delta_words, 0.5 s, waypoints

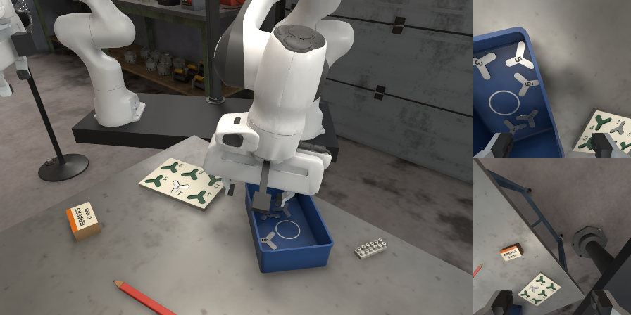R -422 215 569, 5 100 -3, -23 4 97, 80. L 36 374 426, -17 99 2, -98 -17 11, 80. Camera 1316, 0 57 82, 100 0 0

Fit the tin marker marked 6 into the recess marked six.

R right 0 tipaway 0 L left 14 down 42 near 14 tipaway 1 tipleft 8
